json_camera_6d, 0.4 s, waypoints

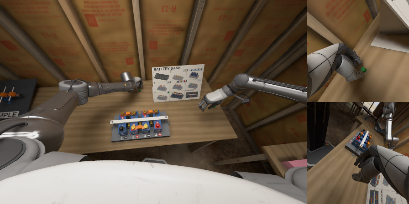R 342 40 662, 0 57 82, -99 9 -6, 28, tips 15 28 134, 26 72 136, 7 73 135, -11 44 71. L -132 -133 958, 0 57 82, -43 74 -51, 26, tips 15 -29 134, 26 -72 136, 7 -72 135, -11 -43 71. Base. Head 5 55. Camera 761, 0 -57 -82
{"right": {"position": [0.342, 0.040, 0.662], "rotation": [0.108, 0.819, -0.563, -0.994, 0.088, -0.063], "gripper": 0.028, "thumb": [0.015, 0.028, 0.134], "index": [0.026, 0.072, 0.136], "middle": [0.007, 0.073, 0.135], "ring": [-0.011, 0.044, 0.071]}, "left": {"position": [-0.132, -0.133, 0.958], "rotation": [0.903, 0.354, -0.243, -0.429, 0.743, -0.514], "gripper": 0.026, "thumb": [0.015, -0.029, 0.134], "index": [0.026, -0.072, 0.136], "middle": [0.007, -0.072, 0.135], "ring": [-0.011, -0.043, 0.071]}, "base": [0.000, 0.000, 0.000], "head": [0.093, 0.961]}

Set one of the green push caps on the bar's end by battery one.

{"right": {"position": [0.342, 0.040, 0.662], "rotation": [0.108, 0.819, -0.563, -0.994, 0.089, -0.062], "gripper": 0.028, "thumb": [0.015, 0.028, 0.134], "index": [0.025, 0.072, 0.135], "middle": [0.007, 0.073, 0.135], "ring": [-0.011, 0.044, 0.071]}, "left": {"position": [-0.132, -0.117, 0.980], "rotation": [0.903, 0.354, -0.243, -0.429, 0.743, -0.514], "gripper": 0.024, "thumb": [0.015, -0.030, 0.134], "index": [0.026, -0.069, 0.136], "middle": [0.007, -0.071, 0.135], "ring": [-0.011, -0.043, 0.071]}, "base": [0.000, 0.000, 0.000], "head": [0.095, 0.961]}
